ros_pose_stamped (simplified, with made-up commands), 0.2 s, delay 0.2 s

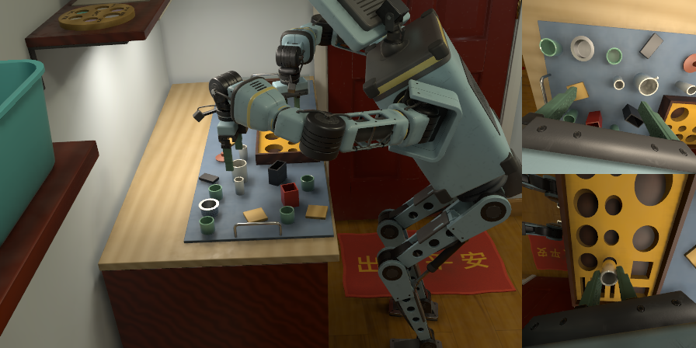R 468 -85 88, 0 -1 -100, 91 42 0, 27. L 574 328 155, 0 -1 -100, -1 -100 1, 110. Base. Camera 204 1681 931, 18 -84 -52, -98 -17 -7
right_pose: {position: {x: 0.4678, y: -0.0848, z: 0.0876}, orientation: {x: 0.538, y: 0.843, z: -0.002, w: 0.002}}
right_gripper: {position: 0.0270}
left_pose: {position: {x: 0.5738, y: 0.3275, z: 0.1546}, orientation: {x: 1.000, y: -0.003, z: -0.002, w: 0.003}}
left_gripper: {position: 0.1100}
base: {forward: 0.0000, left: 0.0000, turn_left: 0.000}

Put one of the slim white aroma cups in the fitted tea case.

right_pose: {position: {x: 0.4690, y: -0.0838, z: 0.0790}, orientation: {x: 0.538, y: 0.843, z: -0.002, w: 0.002}}
right_gripper: {position: 0.0000}
